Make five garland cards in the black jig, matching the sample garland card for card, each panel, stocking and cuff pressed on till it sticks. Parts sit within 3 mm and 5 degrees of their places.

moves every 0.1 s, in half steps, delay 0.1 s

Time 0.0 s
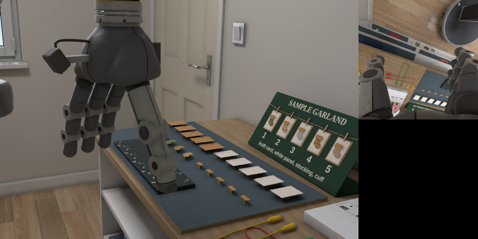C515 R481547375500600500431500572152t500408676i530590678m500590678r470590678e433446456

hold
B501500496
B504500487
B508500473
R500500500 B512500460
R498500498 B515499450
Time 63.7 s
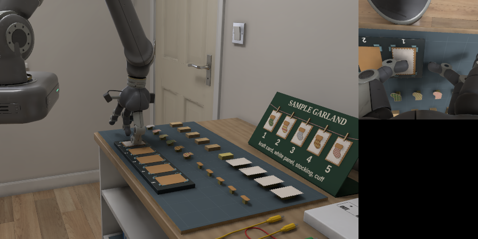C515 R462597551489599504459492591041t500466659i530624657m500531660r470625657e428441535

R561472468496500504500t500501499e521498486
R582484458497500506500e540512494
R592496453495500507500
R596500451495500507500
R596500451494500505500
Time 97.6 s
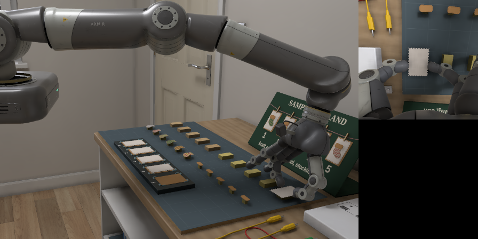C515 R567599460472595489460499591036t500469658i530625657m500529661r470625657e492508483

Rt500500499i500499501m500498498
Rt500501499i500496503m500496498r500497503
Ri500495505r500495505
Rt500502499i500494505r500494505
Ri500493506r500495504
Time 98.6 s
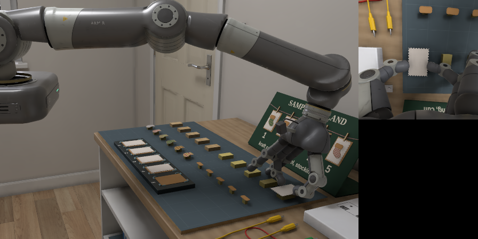C515 R567597460472595489460498591036t500469658i530615665m500529660r470614666e492507484

R461482508t500501499i500501499r500505496
R453484513i500499500m500498499
R441488514502500500500
R429494515r500505496
R419498516502500500500i500501499
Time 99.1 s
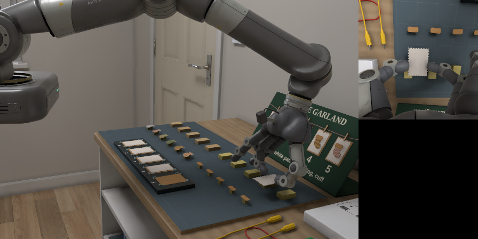C515 R552593463472596490459498591036t500469658i530615664m500528660r470617664e486482494

R408498521502500500500
R398498522504500500500i500502499
R394498522504500500500e452426527
R392498523e452434525
R394498522502500500500e451438517
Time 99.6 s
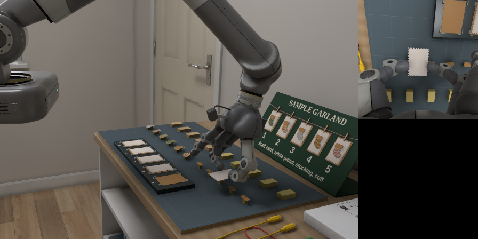C515 R524593469474596493459496591037t500469658i530618663m500528660r470620661e473460502

R394498522504502500500e453442511
R396500522504502502500e455450508
R405504519504500502500e462460504
R435516514
R469524507
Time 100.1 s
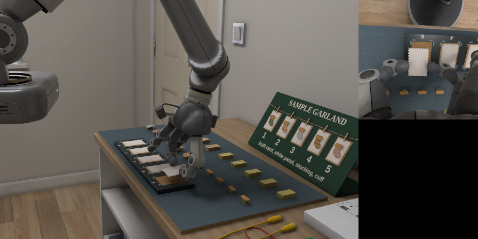C515 R499593475476597496459494591037t500469658i530618663m500528660r470620661e462448503

R490518501
hold
hold
hold
R504506502
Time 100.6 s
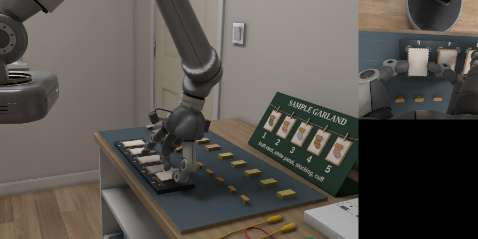C515 R497596475475597496460493591037t500469658i530618663m500528660r470620661e463449503

R504510502
R502510502
R500508500
hold
hold
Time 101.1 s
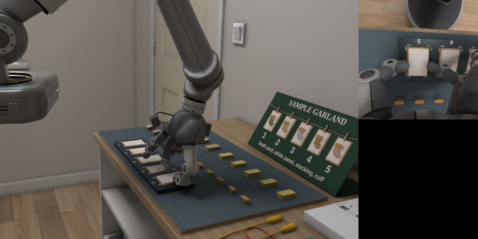C515 R497599475475597496460493591037t500469658i530618663m500528660r470620661e464451503

R500500500
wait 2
Rt500501500m500499500
Rt500501500m500499500
Rt500498500m500502500
Rt500497500
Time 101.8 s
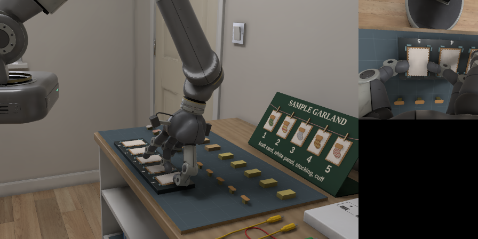C515 R497599475475597496460493591037t500469658i530618663m500529660r470620661e464451503

Rt500498500m500503500
Ri500504497r500502498
Ri500505496m500501500r500503497
Ri500505496r500504496
Ri500503497
Ri500502498
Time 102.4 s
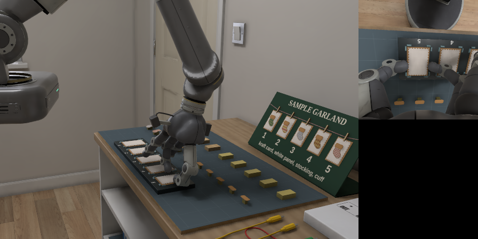C515 R497599475475597496460493591041t500467658i530623659m500531660r470620661e464451503

Ri500501499r500503497
Ri500504496
hold
R500496500r500506495
R500490500i500503497
R497488506504500496500i500503497r500505496
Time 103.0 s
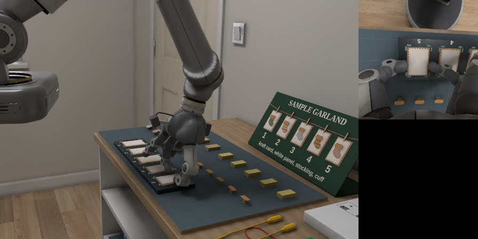C515 R497598475475597496460493591041t500467658i530622660m500531660r470619662e464450503

R488490517507500487500r500503497
R482496526508500483500
R479502534510500483500i500503497
R485506528509500487500
R493508511
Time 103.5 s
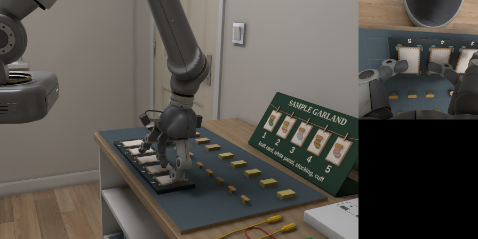C515 R494597482487599503459492591041t500467658i530620661m500531660r470624657e458442499

R498512502502500498500i500503497
R500514500
R500510500i500503497
Ri500503497
Ri500503497
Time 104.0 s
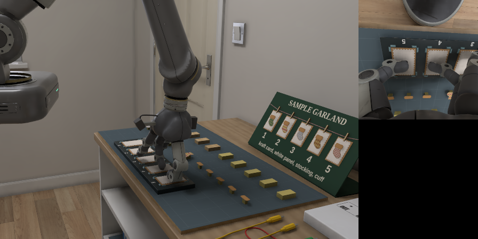C515 R494599482489599503459492591040t500468656i530618662m500531660r470625657e458443498

Ri500507494
Rt500498503
hold
Ri500503497
R498498502t500504502m500495500
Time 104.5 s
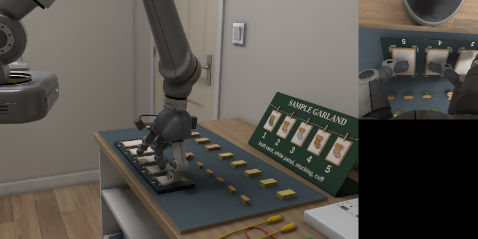C515 R494599482489599503459493591040t500468657i530624657m500531660r470625657e458443498

R498484502t500504501e490492505
R498474516t500505500m500495500
R494470545498500504500t500504500m500495500
R489478573497500506500t500503500m500495500
R487490594495500507500t500503500
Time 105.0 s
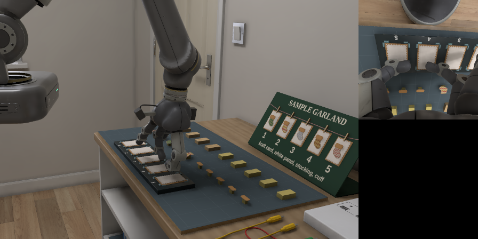C515 R492593489487599503459492591029t500472658i530625657m500525660r470625657e454440502

R486498602495500507500t500503500e476508567
R486500604497500508500t500500499i500499501m500497499r500499501e478514566
R484500604497500508500t500503498i500495505m500493497r500495505
R486500604497500506500t500500499i500500501m500499499r500500501
R486500602497500506500t500501500i500501499m500502501r500501499
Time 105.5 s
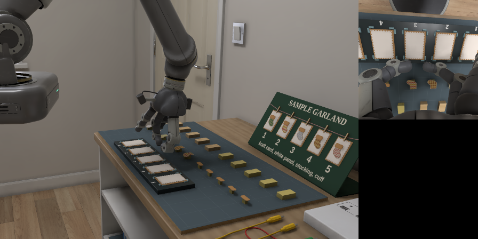C515 R488593521481598498459494591019t500475657i530622659m500518658r470622659e446443521

R484500602497500506500e481520556
R484500602497500506500i500502498r500502498
R484502604497500506500r500504497
R486502604497500508500i500504496
R488500602497500508500r500502498e487532548
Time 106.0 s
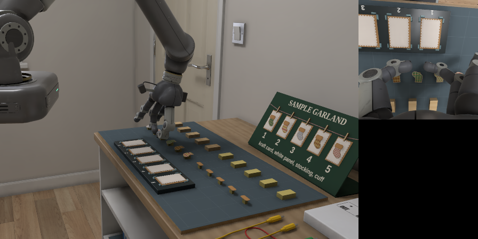C515 R483593546475597494460495591023t500475658i530622659m500521660r470624658e442448533

R486500602497500506500
R484500602497500506500
R486500602497500506500
R486502602497500506500
R484504600497500506500e494550543
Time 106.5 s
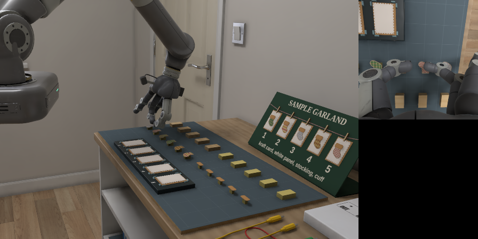C515 R479593575469594490460497592023t500475658i530622659m500521660r470625657e439458546

R485506596497500506500e496554543
R491514573498500504500e503548532
R496526539500500502500
R499524512
R500510500
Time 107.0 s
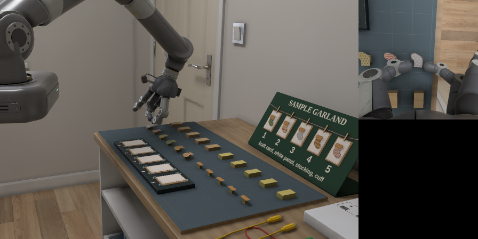C515 R476597594465593487460498592023t500475658i530622659m500522660r470625657e439472556

R500502498
hold
hold
R500506500
R500510500
R502510500
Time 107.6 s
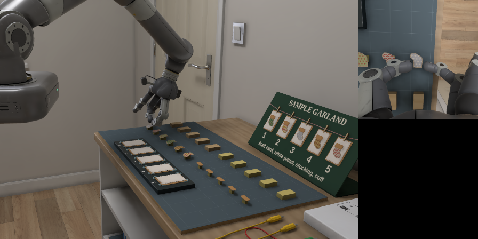C515 R476598594465593487460497592023t500475658i530622659m500522660r470625657e440472556

R502506500
R500504498
hold
hold
R500498500
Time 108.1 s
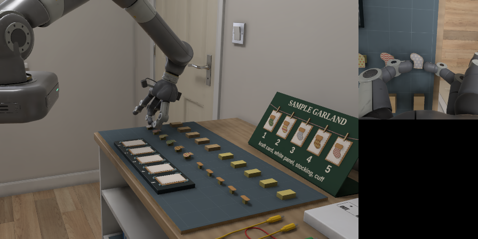C515 R476600594465593487460497592023t500475658i530622659m500522660r470625657e440473556

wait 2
Rt500504500i500503497m500496500
Rt500505500m500495500
Rt500505500m500495500
Rt500504500i500503497m500495500
Rt500503500m500499500
